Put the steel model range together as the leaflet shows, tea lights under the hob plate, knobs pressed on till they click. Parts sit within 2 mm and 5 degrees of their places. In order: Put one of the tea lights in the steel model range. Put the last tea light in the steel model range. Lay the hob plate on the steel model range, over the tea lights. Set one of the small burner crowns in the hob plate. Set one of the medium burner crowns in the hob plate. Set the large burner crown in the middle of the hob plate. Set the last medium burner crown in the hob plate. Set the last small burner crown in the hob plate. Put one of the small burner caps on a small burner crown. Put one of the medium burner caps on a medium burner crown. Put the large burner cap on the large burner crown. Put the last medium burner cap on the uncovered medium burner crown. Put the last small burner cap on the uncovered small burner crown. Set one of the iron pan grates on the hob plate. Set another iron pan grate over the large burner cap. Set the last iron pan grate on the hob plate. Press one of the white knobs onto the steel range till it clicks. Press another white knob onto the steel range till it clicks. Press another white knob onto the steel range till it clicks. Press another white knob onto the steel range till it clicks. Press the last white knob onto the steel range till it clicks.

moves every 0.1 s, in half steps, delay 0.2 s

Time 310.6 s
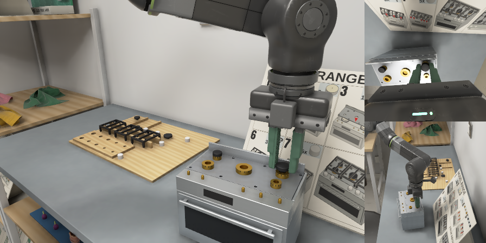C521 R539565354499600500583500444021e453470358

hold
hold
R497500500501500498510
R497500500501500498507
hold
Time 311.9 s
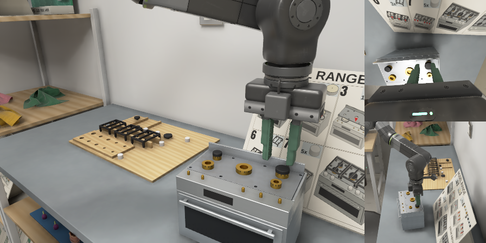C521 R537561358500600501583500444028e450467360

R449496596
R449496596
R450498594500500500500
R450498594
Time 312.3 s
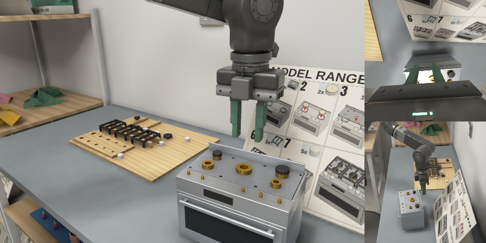C521 R527559378500600500583500444039e443461369

R449498596
R449498596
R449498596
R450500594
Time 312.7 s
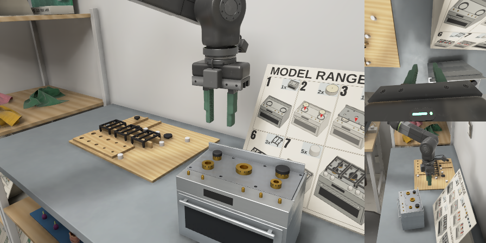C521 R518559396500600500583500444039e436458379

R450502594
R450504594
R449506596
R450512594
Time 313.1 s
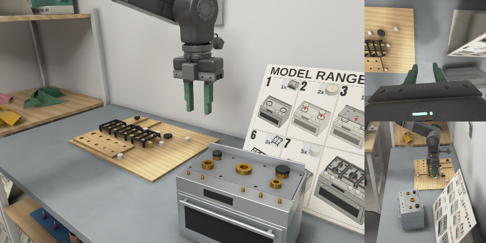C521 R507560419500600500583500444039e430458388

R450518594
R451526593
R454532590
R455544583
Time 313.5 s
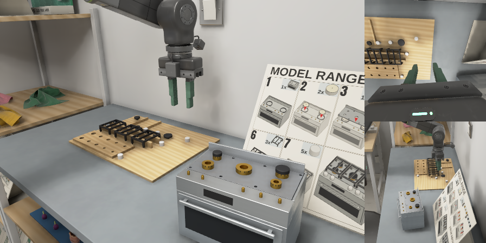C521 R496563440500600500583500444039e425460398

R460560574
R469570558
R480574536
R490564518
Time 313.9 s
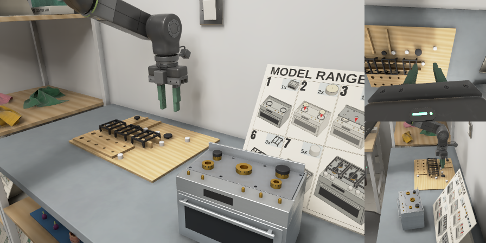C521 R487573458500600500583500444039e423467410

R495546506
R497526500
R498510499
hold
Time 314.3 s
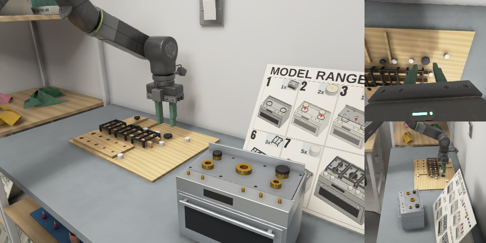C521 R485586463500600500583500444039e424475416

hold
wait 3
R500498497
hold
hold
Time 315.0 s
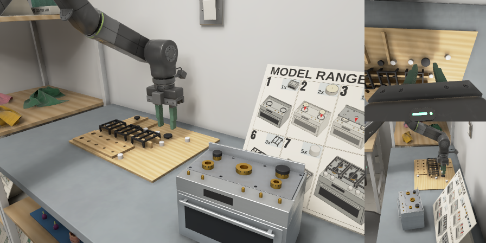C521 R484588463500600500583500444039e424476416

hold
R498506499
R498516499
R498528499
R498532499
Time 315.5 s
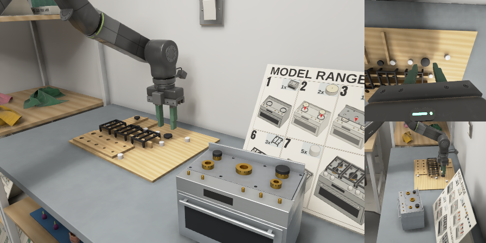C521 R485588463500600500583500444039e425476416

R498528499
R498518499
R498508499
hold
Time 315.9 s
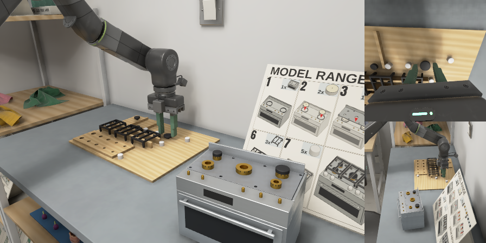C521 R485595463500600500583500444039e426480418

hold
R498498499500500500482
hold
hold
hold
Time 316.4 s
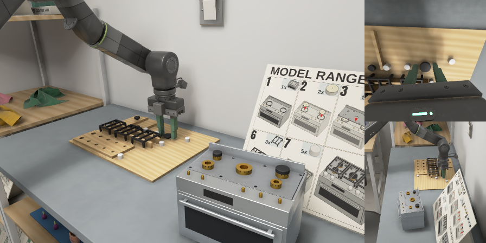C521 R485596463500600500583500444039e426481418

hold
hold
hold
R498498499500500500490
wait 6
R498482499
R498464499
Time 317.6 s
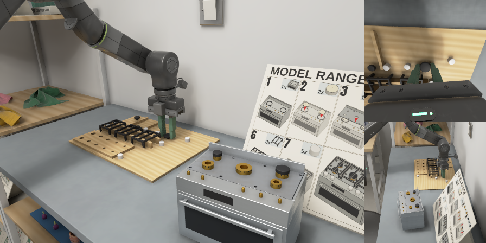C521 R485596463500600500583500444027e426481418

R501436496
R502416489
R508404472
R514404456
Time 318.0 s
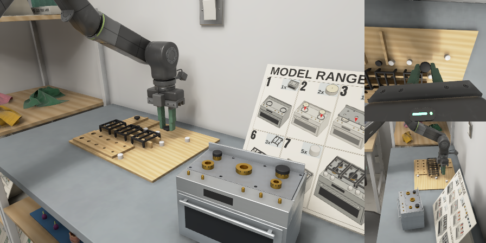C521 R485587462500600500583500444027e425476416

R521412436
R527426420
R533442410
R534456403
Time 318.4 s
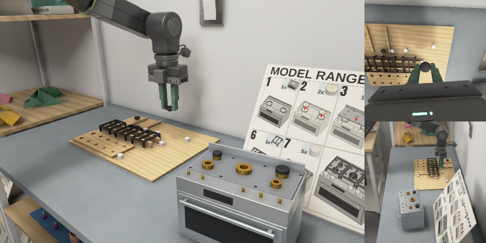C521 R489567452500600500583500444027e422464406

R535468398
R538476395
R538484395
R538490395
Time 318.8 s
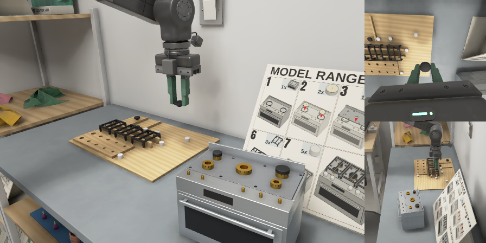C521 R497559431500600500583500444027e424456394

R536494394
R538496392
R538498392
R536498394
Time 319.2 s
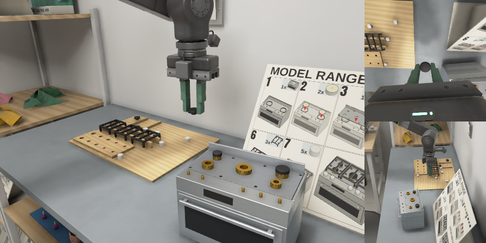C521 R504557411500600500583500444027e428453383

R536498394
R536498394
R536500394
R536500394
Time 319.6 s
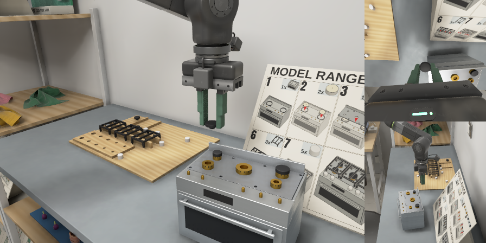C521 R514557385500600500583500444027e433453373

R534506403
R528512419
R516518448
R505522476
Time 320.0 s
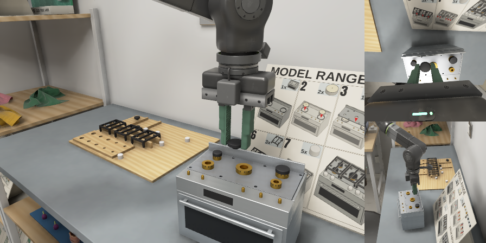C521 R521558366500600500583501444027e439456363

R501514493
hold
hold
hold
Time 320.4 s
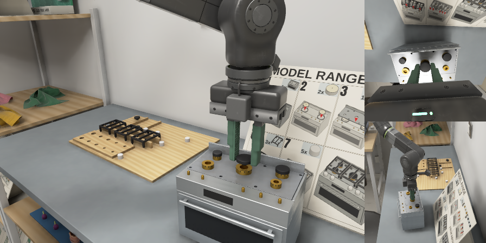C521 R524562359500600500583500444027e442459360

hold
R496498499
R494498500
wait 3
R497504500
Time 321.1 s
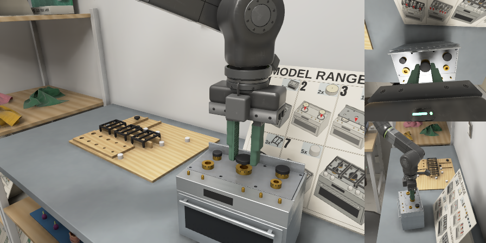C521 R523562359500600500583500444027e442458360

R497508500
R497510500
R498508499
R498508499
R497508500
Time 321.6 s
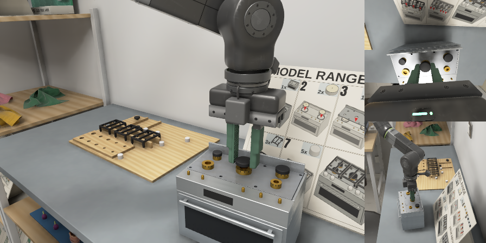C521 R523564359500600500583500444027e443459360

hold
hold
hold
R497502500500500500510
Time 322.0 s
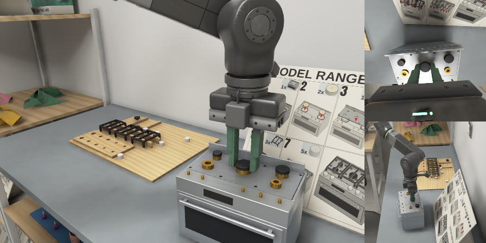C521 R524566359500600500583500444027e443460360

R497502500500500500507
hold
hold
hold
hold
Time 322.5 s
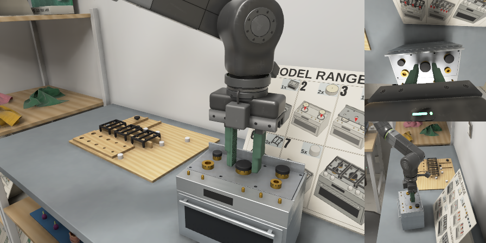C521 R523566359500600500583500444034e443460360

R496488499
R497474500
R490468518
R475472547
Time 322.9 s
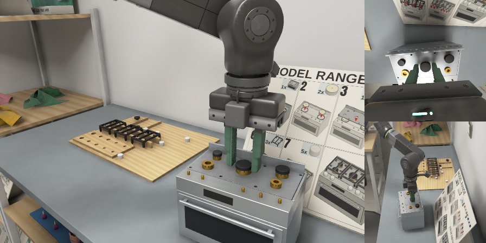C521 R523565359500600500583500444034e443459360

R460480577
R453488594
R449494602
R449496602500502500500
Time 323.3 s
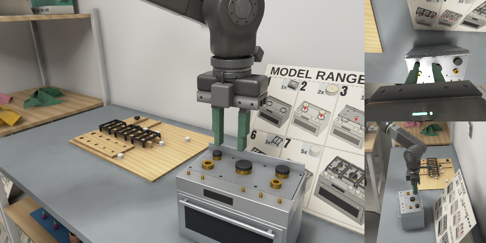C521 R519560368500600500583500444034e438455364

R449496602
R448498600
R449498602502502501500
R449498602
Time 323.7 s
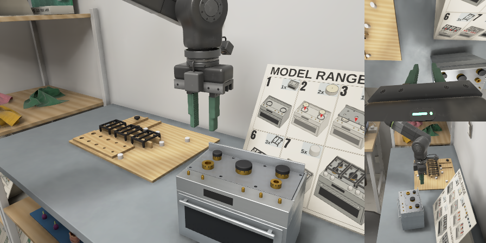C521 R507559393500600499583500444034e431452374

R449498602501502498500
R448498600501502498500
R449498602
R451498600502502501500
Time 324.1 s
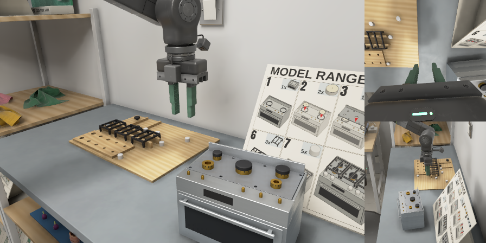C521 R497560415500600500582500442034e425451384

R449498602
R449498602500502500500
R449498602500502500500
R449498602
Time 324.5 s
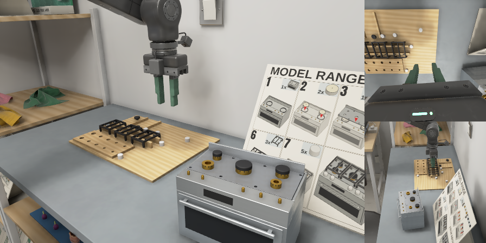C521 R487559437500600500581500441034e419453394

R448500600502502501500
R449502599
R451506600501502498500
R451508600501502498500
